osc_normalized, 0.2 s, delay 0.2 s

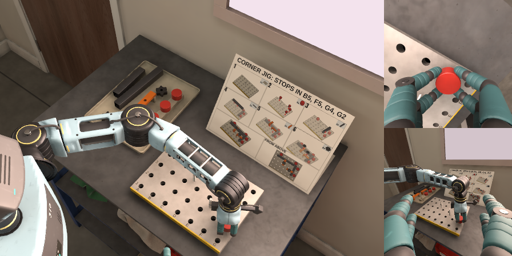R 439 -130 321, 31 94 -15, 95 -32 -2, 112, tips 19 -66 131, 19 66 131, -19 66 131, -19 -66 131. L 565 51 60, 2 -1 -100, -27 -96 1, 19, tips 20 17 131, 19 -18 130, -19 -14 130, -19 14 130. Base. Camera 382 -401 1192, 10 58 -81, 99 -16 0

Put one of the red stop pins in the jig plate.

[0.000, 0.000, 0.000, 0.000, 0.000, 0.000, -1.00, 0.000, 0.000, 0.000, 0.000, 0.000, 0.000, 0.000, 0.000, 0.000, 0.000, 0.000, 0.000, -0.007, -0.005, -0.046, 0.000, 0.000, 0.000, 0.93, 0.000, 0.000, 0.000, 0.000, 0.000, 0.000, 0.000, 0.000, 0.000, 0.000, 0.000, 0.000, 0.000, 0.000, 0.000]
